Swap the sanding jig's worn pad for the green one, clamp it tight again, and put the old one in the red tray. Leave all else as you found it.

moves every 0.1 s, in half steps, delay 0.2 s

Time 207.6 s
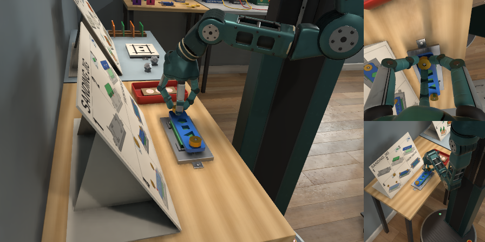C531 R506594426501600500589500454024t500479650i517510650m483510650e586531402

R502502499500544500500t500529482i464479470m535480471
R502502499500578497500t500535475i458476459m541476460
R502502499499600498500i459477461m540477462
R502500499500612500500t500533477
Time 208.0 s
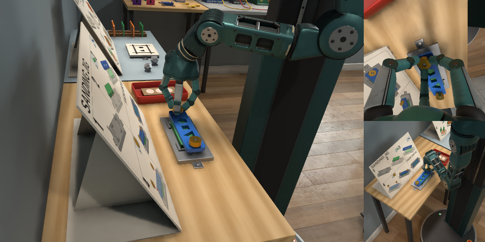C531 R506594426500600500577500436022t500480650i517510650m484509650e585531402

R503500497502616499500
R502500499502616499500
R500500497500616497500
R500500497499616498500t500530481i462478467m537479468
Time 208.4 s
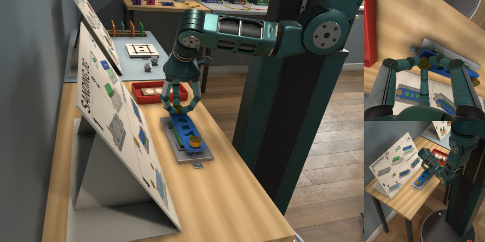C531 R506594426499600500509500400021t500481650i516509650m484509650e575529402

R500500497499584498500t500515493i480489489m519489489
R500500497500542497500t500499500i499500500m500500501
Ri501500500m499500500
R502500499500498500500t500499500i501500500m499501500
